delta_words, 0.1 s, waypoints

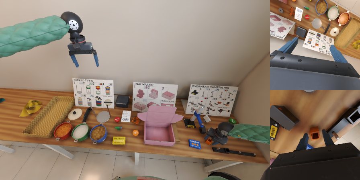R 589 828 285, 0 100 0, 70 0 -72, 48. L -289 299 537, 0 100 0, -100 0 -7, 110. Base. Camera 864, 0 69 72, 100 0 0

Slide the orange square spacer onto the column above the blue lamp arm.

R down 3 tipaway 0 L right 0 tipaway 0 B500500500
